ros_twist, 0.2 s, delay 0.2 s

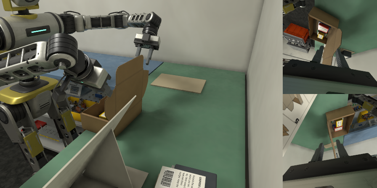R 547 -156 238, -6 67 -74, -100 -1 7, 40. L 508 191 233, 6 -65 -75, 98 18 -8, 40. Base. Camera 920 -622 511, -41 80 -44, 89 46 0

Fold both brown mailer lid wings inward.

right_twist: {linear: {x: 0.000, y: 0.000, z: 0.000}, angular: {x: 0.00, y: 0.00, z: 0.00}}
right_gripper: {position: 0.040}
left_twist: {linear: {x: 0.023, y: 0.007, z: 0.005}, angular: {x: -0.03, y: -0.01, z: -0.12}}
left_gripper: {position: 0.040}
cmd_vel: {linear: {x: 0.000, y: 0.000}, angular: {z: 0.00}}
